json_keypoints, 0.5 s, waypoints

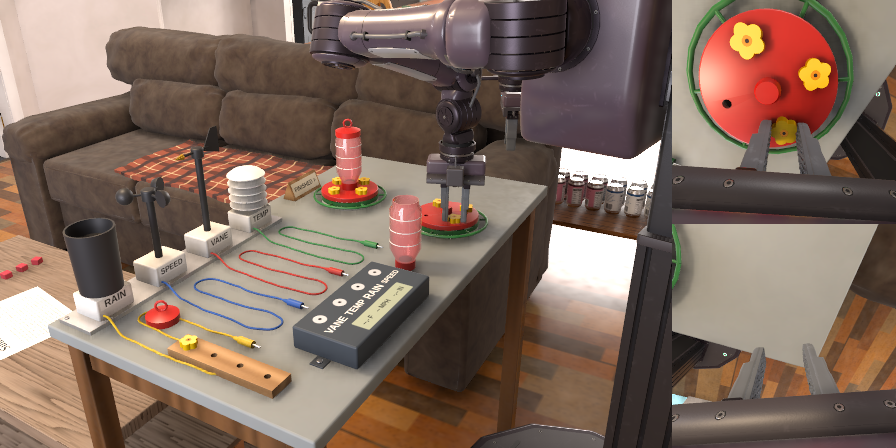R 365 -315 122, 0 0 -100, 54 -84 0, 38. L 328 -36 47, 0 0 -100, -87 -50 0, 25. Base. Camera -325 987 577, 63 -66 -41, -73 -68 -4
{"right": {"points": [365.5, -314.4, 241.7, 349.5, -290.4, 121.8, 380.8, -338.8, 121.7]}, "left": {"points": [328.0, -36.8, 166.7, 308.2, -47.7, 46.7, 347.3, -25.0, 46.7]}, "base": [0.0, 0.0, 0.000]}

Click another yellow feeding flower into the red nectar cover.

{"right": {"points": [366.0, -314.5, 241.4, 349.9, -290.7, 121.4, 381.2, -339.1, 121.4]}, "left": {"points": [329.2, -37.9, 165.2, 302.7, -52.4, 45.2, 354.8, -22.3, 45.1]}, "base": [-0.1, 0.1, 0.000]}
